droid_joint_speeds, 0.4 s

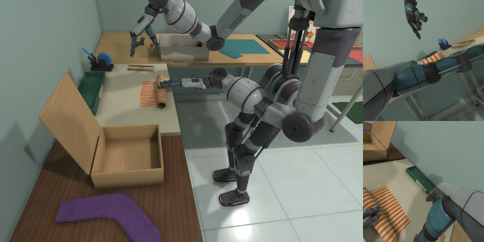R joints 28 28 -10 117 34 -97 5, 599 -243 968, -13 -6 -99, 93 33 -14, 85, tips 21 -14 152, 22 129 153, 9 55 93. L joints 6 13 -59 107 -58 -62 76, 424 -127 746, 48 -7 -88, -88 -3 -48, 119, tips 155 -9 50, 37 -178 118, 6 -191 124. Torso joints 552. Base. Camera 555 830 1384, -13 -76 -64, -99 12 6

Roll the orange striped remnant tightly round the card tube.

[0.19, 0.01, 0.04, -0.34, 0.00, 0.07, -0.04, 0.28, 0.000, 0.000, 0.000, 0.000, 0.000, 0.000, 0.000, 0.000, 0.000, 0.19, -0.04, 0.08, -0.15, 0.18, 0.09, -0.04, 0.00, 0.000, 0.000, 0.000, 0.000, 0.000, 0.000, 0.000, 0.000, 0.000, 0.000, 0.000, 0.000, 0.000]
